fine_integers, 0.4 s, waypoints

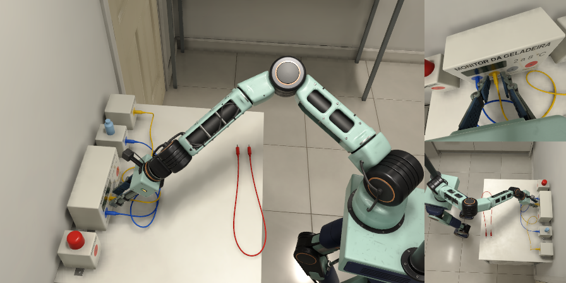R 750 103 66, 64 12 -76, 18 -98 0, 31. Base. Camera 295 728 1184, 17 -62 -77, -96 -27 1
74966,10316,6640,-28709,-2652,-10690,3063,0,0,0

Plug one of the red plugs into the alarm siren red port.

70520,7891,9262,-29345,312,-11420,3066,-5,-1,0
